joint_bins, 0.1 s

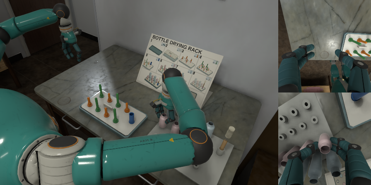R joints 91 69 -59 95 88 -90 -21, 546 -255 837, 0 4 -100, 38 92 3, 26, tips 0 -22 145, 12 22 146, -12 20 147. L joints 97 79 -50 97 -81 102 -46, 521 297 964, 1 -6 -100, 1 -100 6, 55, tips 0 37 145, 12 -35 146, -12 -35 147. Torso joints 390. Base. Camera -6 -512 1508, 61 44 -66, 60 -80 1

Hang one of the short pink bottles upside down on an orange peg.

121 136 139 132 141 139 120 23 128 128 128 128 128 128 128 128 128 122 126 134 130 138 115 131 118 128 128 128 128 128 128 128 128 128 128 128 128 128
